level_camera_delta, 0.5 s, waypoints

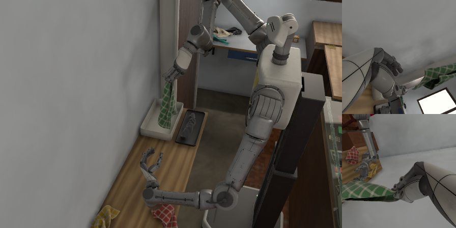R 0 789 1143, -64 77 7, -12 0 -99, 0, tips 18 46 135, 28 52 135, 7 53 137, -12 51 131. L -62 1142 1012, 49 -34 80, 85 0 -52, 36, tips 14 -25 134, 25 -77 135, 7 -77 135, -12 -77 131. Base. Camera 1371, 1 66 75, 100 -1 0

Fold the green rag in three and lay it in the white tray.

R500500500t503527488i492486494m499490495 L501500500500500500499t500501500i500500500m500500500r500500500 B500500500
